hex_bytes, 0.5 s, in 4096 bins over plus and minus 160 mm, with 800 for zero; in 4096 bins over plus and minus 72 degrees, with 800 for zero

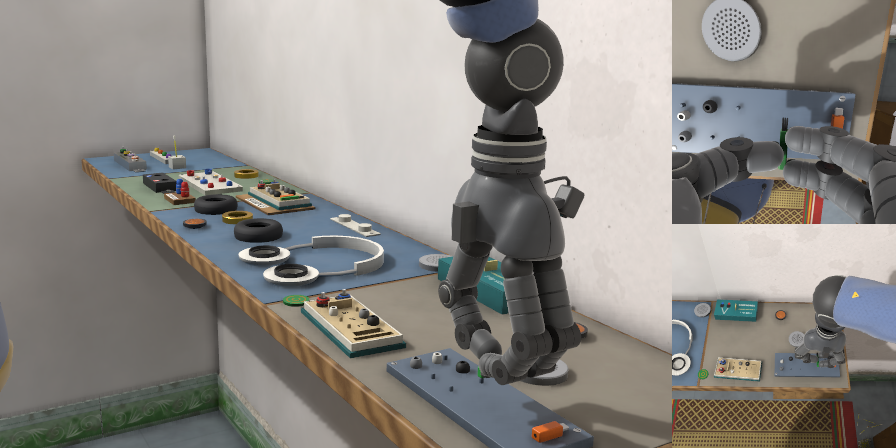R 142 307 655, 0 100 1, 46 1 -89, 0, tips 0 -12 159, 15 10 160, -15 10 160. Camera 361, 0 26 97, 100 0 0

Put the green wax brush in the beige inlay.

76529A7E88017F583EFFF800800800800800800800800800
